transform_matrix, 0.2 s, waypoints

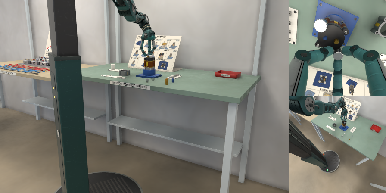R 492 330 1002, 0 0 -100, -36 93 0, 21, tips 0 -19 152, 16 10 152, -16 9 153. Base. Camera -300 -1185 1166, 43 86 -26, 89 -45 0
matrix: -0.932 -0.362 0.001 0.492 -0.362 0.932 0.000 0.330 -0.001 0.000 -1.000 1.002; gripper: 0.021; thumb: 0.000 -0.019 0.152; index: 0.016 0.010 0.152; middle: -0.016 0.009 0.153
base: 0.000 0.000 0.000

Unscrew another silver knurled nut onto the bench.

matrix: -0.928 -0.373 0.002 0.492 -0.373 0.928 0.001 0.330 -0.002 0.000 -1.000 1.002; gripper: 0.015; thumb: 0.000 -0.016 0.152; index: 0.014 0.008 0.152; middle: -0.013 0.007 0.151
